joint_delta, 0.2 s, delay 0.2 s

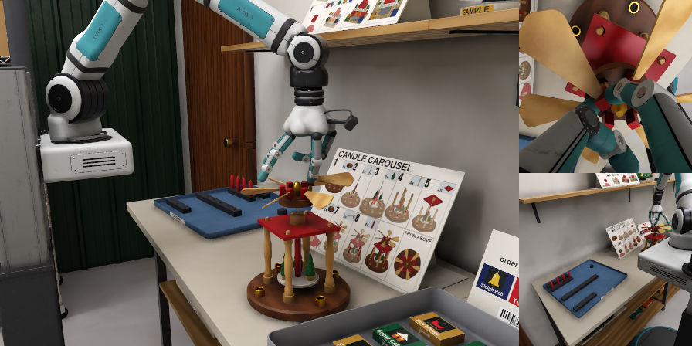R joints 45 32 91 1 57 163, 479 -407 279, 2 1 -100, -88 48 -1, 158, tips 0 28 98, 11 -3 146, 69 94 130, -69 95 129, -13 -3 147. Torso joints 816. Base. Camera -14 -1262 506, 39 89 -22, 91 -41 -2

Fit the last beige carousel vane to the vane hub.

R499498505500491497500t500500501i494500497m500500500r501500501l506501497 B500500500
